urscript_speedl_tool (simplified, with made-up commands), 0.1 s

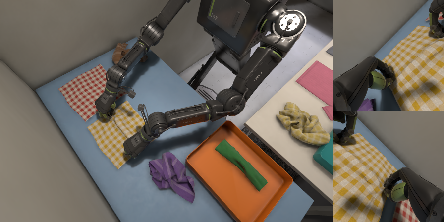R -234 816 399, -2 100 -3, -63 -4 -77, 0, tips 16 42 123, 24 55 124, 6 54 124, -10 43 56, -22 42 51. L -102 806 229, -3 100 -1, 86 3 51, 0, tips 15 -40 124, 24 -54 125, 6 -54 125, -10 -40 64, -22 -39 58. Base. Camera 830, 5 88 46, 100 -5 0

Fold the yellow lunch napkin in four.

right: speedl(in_tool([0.000, 0.000, 0.000, 0.00, 0.00, 0.00]), a=5)
right: rq_move(255)
right: set_thumb([0.000, 0.000, 0.000])
right: set_index([0.000, 0.000, 0.000])
right: set_middle([0.000, 0.000, 0.000])
right: set_ring([0.000, 0.000, 0.000])
right: set_little([0.000, 0.000, 0.000])
left: speedl(in_tool([0.002, 0.004, 0.001, 0.00, 0.00, 0.00]), a=5)
left: rq_move(148)
left: set_thumb([0.002, 0.027, 0.002])
left: set_index([0.001, -0.028, 0.001])
left: set_middle([0.000, -0.031, 0.003])
left: set_ring([0.000, 0.000, 0.000])
left: set_little([0.000, 0.000, 0.000])
set_base([0.000, 0.000, 0.00])
